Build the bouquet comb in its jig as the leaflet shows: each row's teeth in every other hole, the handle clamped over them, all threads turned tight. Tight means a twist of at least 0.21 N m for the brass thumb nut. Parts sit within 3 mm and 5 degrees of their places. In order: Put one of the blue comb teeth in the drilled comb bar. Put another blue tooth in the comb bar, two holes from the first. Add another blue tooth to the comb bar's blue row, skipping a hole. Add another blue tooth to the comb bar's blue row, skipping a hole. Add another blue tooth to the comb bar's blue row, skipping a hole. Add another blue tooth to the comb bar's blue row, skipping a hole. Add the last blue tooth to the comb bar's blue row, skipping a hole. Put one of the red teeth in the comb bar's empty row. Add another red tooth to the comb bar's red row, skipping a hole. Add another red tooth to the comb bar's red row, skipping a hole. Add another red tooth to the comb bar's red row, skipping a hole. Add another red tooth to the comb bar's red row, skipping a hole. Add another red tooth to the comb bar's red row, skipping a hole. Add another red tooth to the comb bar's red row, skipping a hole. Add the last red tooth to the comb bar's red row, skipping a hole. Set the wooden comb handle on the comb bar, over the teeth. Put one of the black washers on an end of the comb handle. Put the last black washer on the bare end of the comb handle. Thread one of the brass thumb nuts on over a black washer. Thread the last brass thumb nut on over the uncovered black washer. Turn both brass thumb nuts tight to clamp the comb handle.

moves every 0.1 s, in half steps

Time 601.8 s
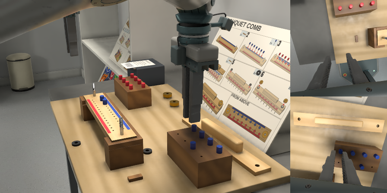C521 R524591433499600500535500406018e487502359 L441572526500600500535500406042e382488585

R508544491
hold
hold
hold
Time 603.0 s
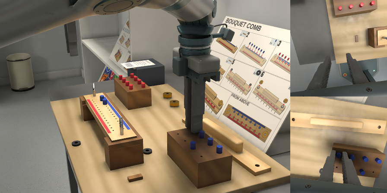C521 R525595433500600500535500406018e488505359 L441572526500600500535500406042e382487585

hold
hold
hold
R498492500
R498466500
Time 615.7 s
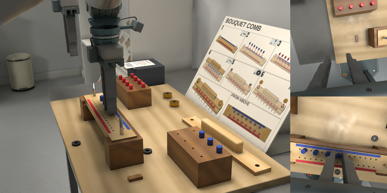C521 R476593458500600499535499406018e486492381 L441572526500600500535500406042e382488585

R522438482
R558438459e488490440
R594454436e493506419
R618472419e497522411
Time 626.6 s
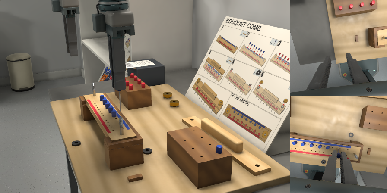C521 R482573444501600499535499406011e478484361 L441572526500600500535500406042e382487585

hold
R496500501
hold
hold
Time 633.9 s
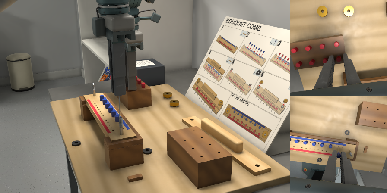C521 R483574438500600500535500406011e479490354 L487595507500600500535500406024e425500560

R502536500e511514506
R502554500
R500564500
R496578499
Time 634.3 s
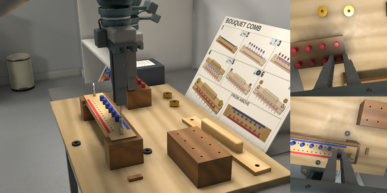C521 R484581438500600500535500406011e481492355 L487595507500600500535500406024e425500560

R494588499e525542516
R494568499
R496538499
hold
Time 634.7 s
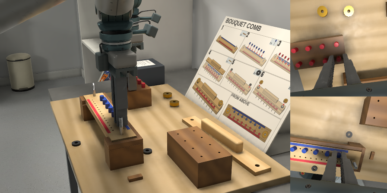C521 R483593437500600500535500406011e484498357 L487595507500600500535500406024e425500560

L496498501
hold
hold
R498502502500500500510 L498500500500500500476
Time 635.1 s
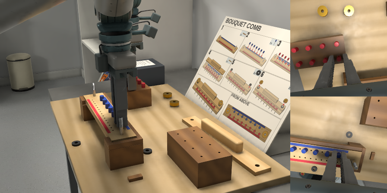C521 R483593437500600500535500406011e484498357 L486595507500600500535500406024e425500560

R498502502500500500507 L498498500
hold
hold
R498482500 L498480502
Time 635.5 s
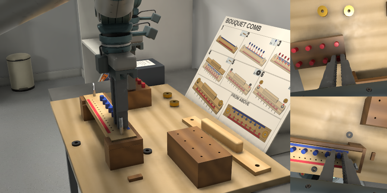C521 R483593438500600500535500406018e484498357 L486595507500600500535500406011e425500560

R498458500 L498450502
R501428486 L498408502e483458492
R504406464 L496370501e474440488
R511406429 L493364474e482434471
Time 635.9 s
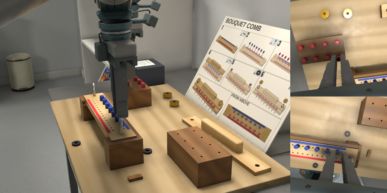C521 R484584436500600500535500406018e481494353 L487583507500600500535500406011e422494560

R520424396 L489388426e503442447
R528448371 L485430380e527456422
R531468357 L484464347e543468403
R532478351 L483488335e550478392
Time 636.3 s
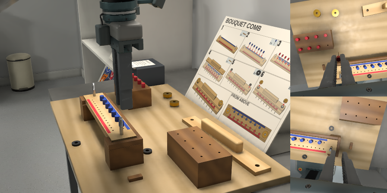C521 R488574417500600501535501406018e473496334 L485569492500600500535500406011e424485549

R531484349 L480502330e553486387
R530488351 L478508329e551492380
R530490353 L478512329e549498376
R527494367 L478514329e545502369
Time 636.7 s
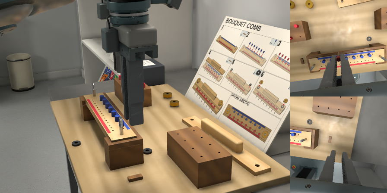C521 R494572393500600501535501406018e461507314 L482570464500600501535500406011e432483530

R522496388 L480516330e541508366
R517498422 L481516344e534512372
R507498457 L483514369e526514391
L485510409
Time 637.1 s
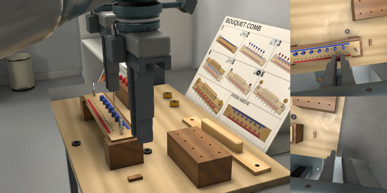C521 R497572378500600501535501406018e455514305 L480573438500600501535501406011e437483509

L491504449
hold
hold
hold
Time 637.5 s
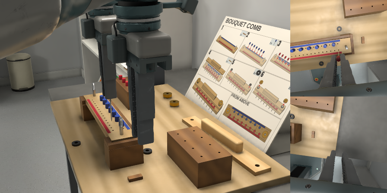C521 R497572377500600500535500406018e454514305 L479573432500600500535500406011e438484504

hold
L498518502
L500536502
L500554502
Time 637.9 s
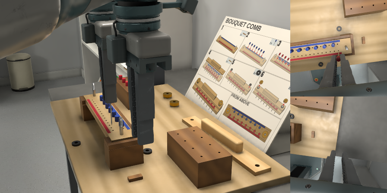C521 R497572377500600500535500406018e454514305 L479577432500600500535500406011e439485504

L500562502
L496578501e521536490
L494588499
L496570499
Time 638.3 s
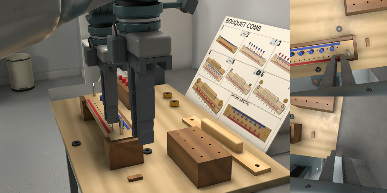C521 R497572377500600500535500406018e454514305 L479590431500600500535500406011e442491503

L496540499
hold
hold
hold
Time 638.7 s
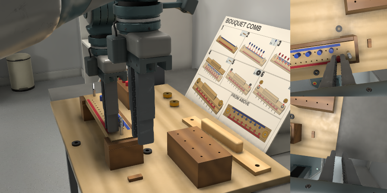C521 R497572377500600500535500406018e454514305 L479593431500600500535500406011e443493502

L498500502500500500510
L498500502500500500507
hold
hold
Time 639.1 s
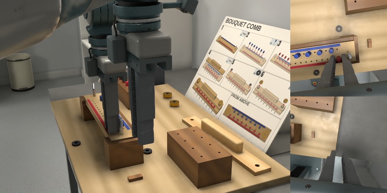C521 R497572377500600500535500406018e454514305 L479593431500600500535500406018e443493502

L498492502
L498470502
L498438502
L497400503
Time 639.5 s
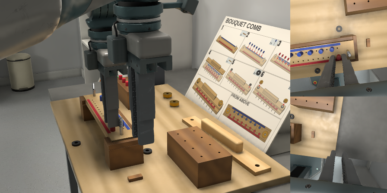C521 R497572377500600500535500406018e454514305 L479588431500600500535500406018e442492503

L498374510e469446512
L498384547e466448542
L501412592e467460575
L503448629e471480606
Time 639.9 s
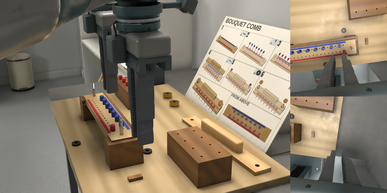C521 R497572377500600500535500406018e454514305 L479571440501600500535500406018e437483509

L506476651e472494621
L507496657e471506623
L505508659e468512620
L505516657e467520616
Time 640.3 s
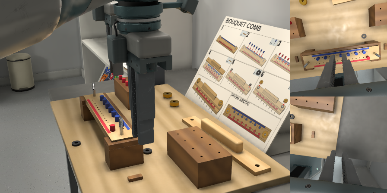C521 R497572377500600500535500406018e454514304 L481570465501600499535499406018e432482529

L503520656e465526613
L505526657e464530609
L505534657e463536603
L505542655e463540596
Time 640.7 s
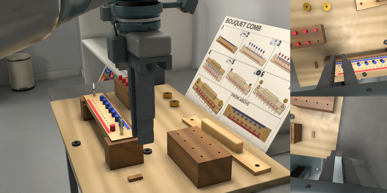C521 R497572377500600500535500406018e454515304 L482574490500600499535499406018e425486548

L504552650e464546590
L503568638e472554582
L503582619e481560570
L501588582e494556546
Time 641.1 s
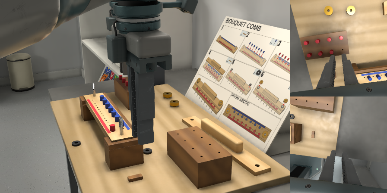C521 R497572377500600500535500406018e454515304 L483586511500600499535499406018e419494563

L500580547e507548524
L498554518
hold
hold
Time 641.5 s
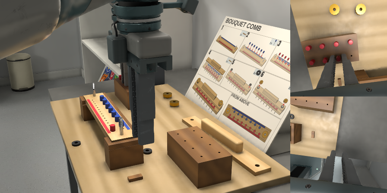C521 R497572377500600500535500406018e454515304 L483594515500600500535500406018e420500566

hold
L498500502
hold
hold
L498498502500500500482
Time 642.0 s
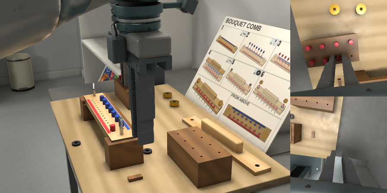C521 R497572377500600500535500406018e454515304 L483595515500600500535500406017e420500566

hold
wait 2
L498494502
L498466502
L498430502
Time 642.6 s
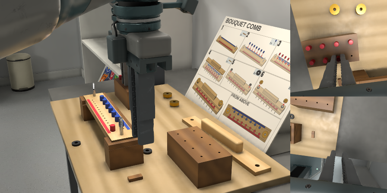C521 R497572377500600500535500406018e454515304 L483594515500600500535500406011e420500566

L496386501e478448489
L495360493e476436480
L490374451e492436459
L487408401e518446436
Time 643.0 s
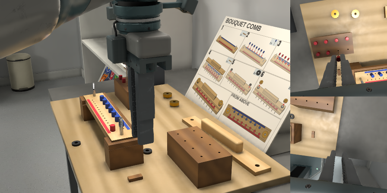C521 R497572377500600500535500406018e454515304 L483575514501600500535499406011e416490564

L483450359e541458413
L482478337e552468401
L482496328e558476394
L480506328e559484388
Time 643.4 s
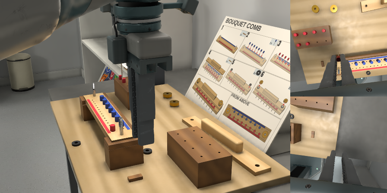C521 R497572377500600500535500406018e454515304 L481569489500600501535501406011e423483549

L478510327e556488381
L478514327e554494375
L480516328e551500368
L481518332e545504367
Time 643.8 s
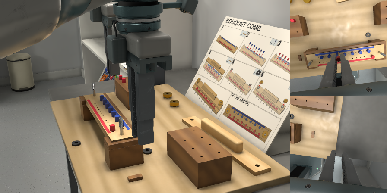C521 R497572377500600500535500406018e454515304 L478571461500600501535501406011e431481529

L483516353
L485512382
L489506428
hold
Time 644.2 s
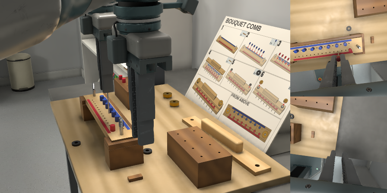C521 R497572377500600500535500406018e454514305 L476573440500600501535501406011e436482512

L496500489
hold
hold
hold
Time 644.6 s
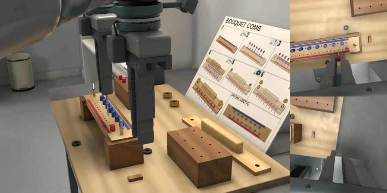C521 R497572377500600500535500406018e454514305 L476573439500600500535500406011e436482511

L498516500
L500534500
L500552502
L500562502e519530490
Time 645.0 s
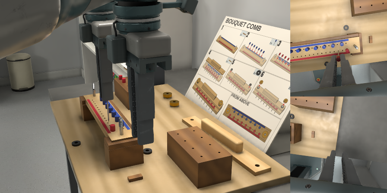C521 R497572377500600500535500406018e454514304 L476578438500600500535500406011e438485510

L498578502e523536489
L496588501e525542487
L496570499e521536490
hold
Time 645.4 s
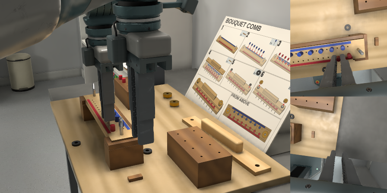C521 R497572377500600500535500406018e454514304 L476591438500600500535500406011e441490509

hold
hold
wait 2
L498498502500500500510
L498498502500500500507
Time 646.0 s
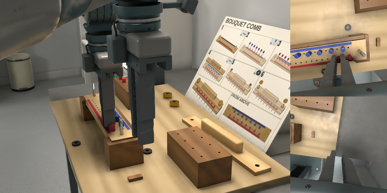C521 R497572377500600500535500406018e454515305 L476593438500600500535500406011e442491508

hold
hold
hold
hold
L498484502
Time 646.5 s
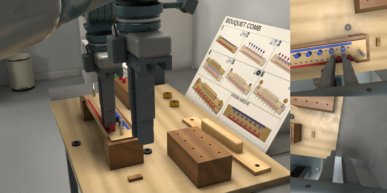C521 R497572377500600500535500406018e454515305 L476593438500600500535500406018e442491508

L497458503
L504438528
L516436569
L527448610e477486589
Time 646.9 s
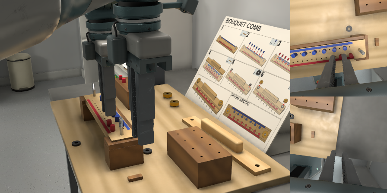C521 R497572377500600500535500406018e454515305 L477585442500600500535500406018e439488513

L534464638e476496603
L537478649e473504607
L537488651e473514605
L536494653e474522601
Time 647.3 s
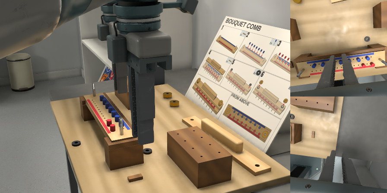C521 R497572377500600500535500406018e454515304 L484581465500600499535499406018e435487530

L539500652e473526595
L538506654e475530589
L538514654e476534583
L537526649e479542577
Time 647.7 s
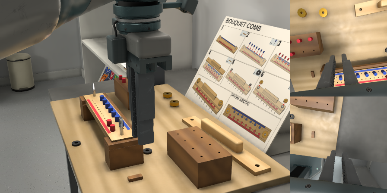C521 R497572377500600500535500406018e454515304 L490581489500600499535499406018e430491546

L535544643e485550568
L526558614e493552552
L515566573e503548531
L505558536e509538514
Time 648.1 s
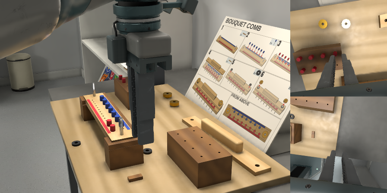C521 R497572377500600500535500406018e454515304 L495590509500600499535499406018e428499556

L499538512
hold
L498504502
hold
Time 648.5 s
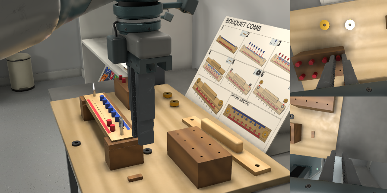C521 R497572377500600500535500406018e454515304 L496595510500600500535500406018e428502556

hold
L500498502
L502500502500500500482
hold
hold
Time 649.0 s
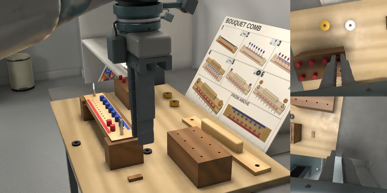C521 R497572377500600500535500406018e454515304 L496595510500600500535500406010e429502556

hold
L498494502
L498470502
L498440502
L498400502
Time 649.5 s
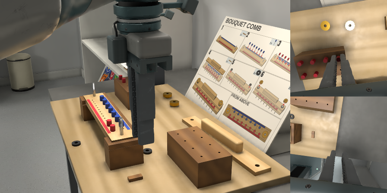C521 R497572377500600500535500406018e454515304 L496592510500600500535500406011e428500556

L495374495e479442485
L482382459e486438470
L468410419e496442454
L454448382e511454441
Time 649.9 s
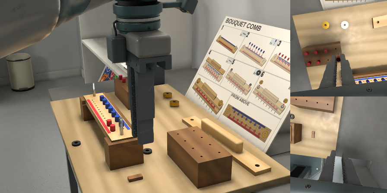C521 R497572377500600500535500406018e454515304 L494574505500600500535500406011e425491553

L450474362e519462430
L446490353e524470425
L446498353e526474420
L444504353e529480414
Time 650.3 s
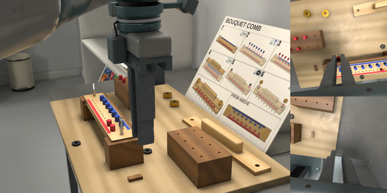C521 R497572377500600500535500406018e454515304 L487571482500600501535501406011e428484541

L444508353e528482408
L444510353e529486402
L447512358e528488400
L453510377e523494411
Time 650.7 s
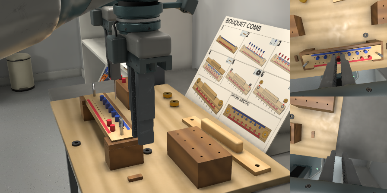C521 R497572377500600500535500406018e454515304 L478572458500600501535501406011e432481526

R498498502 L463508404e518498428
L476506442e512502455
hold
hold
